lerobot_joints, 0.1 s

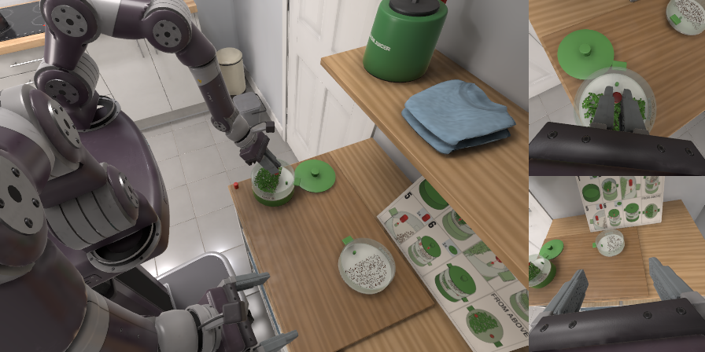R joints 90 8 45 126 93 55 -1, 244 -407 305, 82 -4 -58, -5 -100 1, 94. L joints -19 34 59 78 148 31 7, 460 -15 130, 43 -44 -79, -71 -70 0, 14. Torso joints 919. Base. Camera 198 -515 838, 25 55 -80, 88 -47 -5
{"right_j1.pos": 89.8, "right_j2.pos": 8.4, "right_j3.pos": 45.4, "right_j4.pos": 126.2, "right_j5.pos": 93.3, "right_j6.pos": 54.8, "right_j7.pos": -0.6, "right_grip.pos": 100, "left_j1.pos": -19.2, "left_j2.pos": 34.3, "left_j3.pos": 59.2, "left_j4.pos": 78.0, "left_j5.pos": 148.1, "left_j6.pos": 30.6, "left_j7.pos": 6.9, "left_grip.pos": 15, "t1.pos": 919.5, "forward.pos": 0.0, "left.pos": 0.0, "turn_left.pos": 0.0}

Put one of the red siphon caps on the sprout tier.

{"right_j1.pos": 89.8, "right_j2.pos": 8.4, "right_j3.pos": 45.4, "right_j4.pos": 126.1, "right_j5.pos": 93.3, "right_j6.pos": 54.8, "right_j7.pos": -0.6, "right_grip.pos": 100, "left_j1.pos": -19.8, "left_j2.pos": 36.1, "left_j3.pos": 58.2, "left_j4.pos": 76.4, "left_j5.pos": 148.1, "left_j6.pos": 29.9, "left_j7.pos": 7.6, "left_grip.pos": 0, "t1.pos": 919.4, "forward.pos": 0.0, "left.pos": 0.0, "turn_left.pos": 0.0}
